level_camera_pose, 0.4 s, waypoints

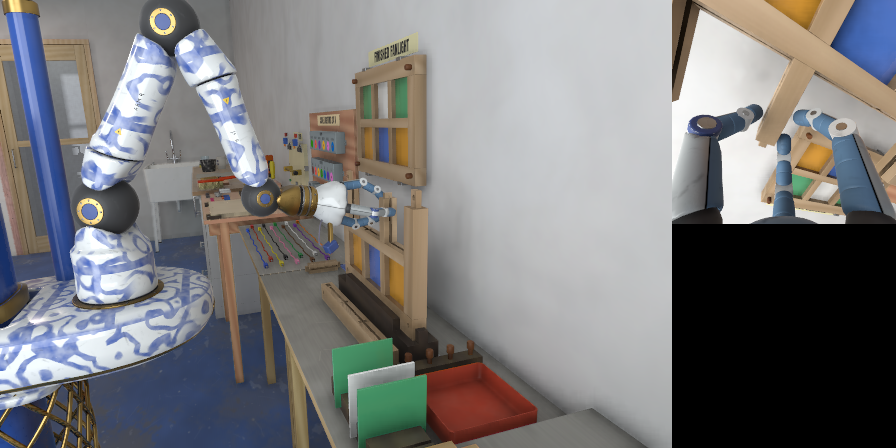R 85 185 935, 92 19 35, -34 -5 94, 36, tips 0 -36 147, 18 10 147, -18 11 147. Base. Camera 1263, -1 22 97, 100 4 0
R521546484592519535466495594036t500500500i500500500m500500500 B500500500

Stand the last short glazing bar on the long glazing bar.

R515544484584543533467494594036i500500499m500500499
